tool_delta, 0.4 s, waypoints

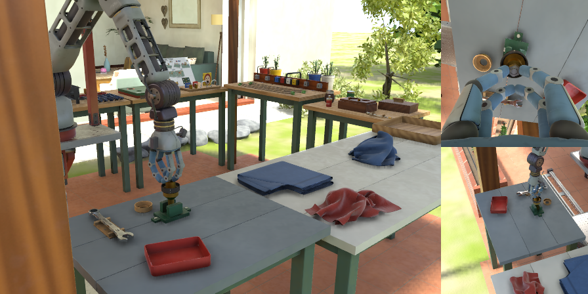R -161 456 1197, 0 100 0, 81 0 -59, 14, tips 19 -15 147, 18 15 147, -18 6 143, -18 -6 143. Camera 590, 0 29 96, 100 0 0

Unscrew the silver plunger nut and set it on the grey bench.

R508514500500500394486t500513495i500482493m500492496r500508496
